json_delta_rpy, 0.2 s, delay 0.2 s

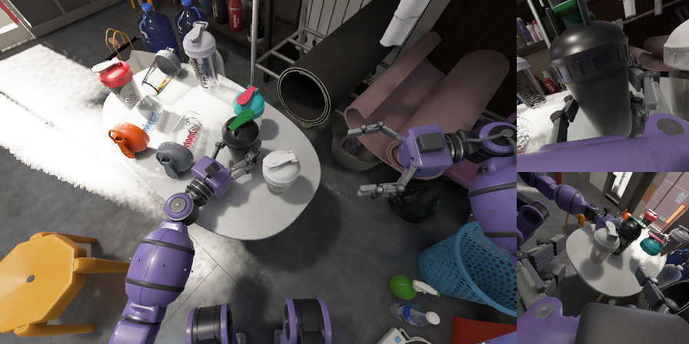R 494 -235 604, 8 95 -31, 98 -3 17, 127. L 628 14 510, 77 -64 -1, -64 -77 -7, 80. Camera 258 -4 1026, 47 -3 -88, -7 -100 0

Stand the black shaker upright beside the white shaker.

{"left": {"grip": 0.91}}
